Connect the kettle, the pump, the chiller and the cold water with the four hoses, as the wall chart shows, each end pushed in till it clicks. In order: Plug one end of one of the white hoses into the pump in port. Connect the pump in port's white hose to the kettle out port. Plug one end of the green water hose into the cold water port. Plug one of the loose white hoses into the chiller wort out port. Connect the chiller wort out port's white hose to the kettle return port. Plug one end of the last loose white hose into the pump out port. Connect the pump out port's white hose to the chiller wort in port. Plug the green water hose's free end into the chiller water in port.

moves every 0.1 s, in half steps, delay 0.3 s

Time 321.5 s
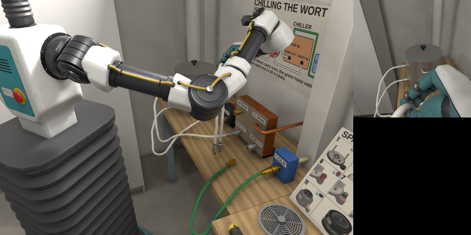C530 R537571470433574508501490600001t512538624i526549625m503558626r490543556l478542551e514563392

hold
hold
hold
hold
hold
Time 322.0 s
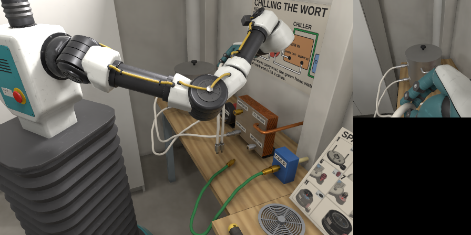C530 R537571470433574508501490600001t512538624i526549625m503558626r490543556l478542551e514563392

hold
hold
hold
hold
hold
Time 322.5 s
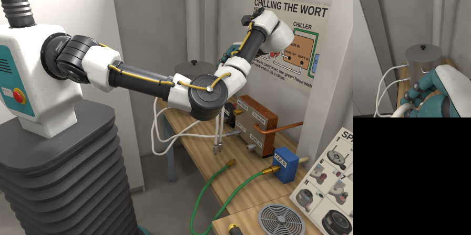C530 R537571470433574508501490600001t512538624i526549625m503558626r490543556l478542551e514563392

hold
hold
hold
hold
hold
